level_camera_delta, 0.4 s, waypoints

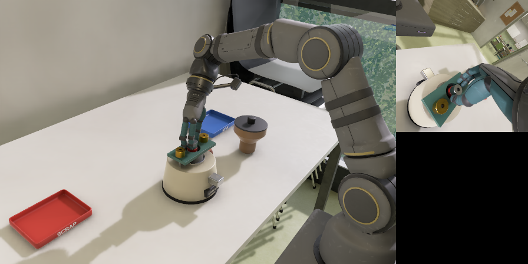R 15 455 747, 0 100 0, -39 0 -92, 30, tips 12 18 105, 20 60 106, 5 61 106. Base. Camera 1334, 3 50 87, 100 -6 0

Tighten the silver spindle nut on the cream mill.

R499504500500401500491t500507500i500494500m500494500 B500500500
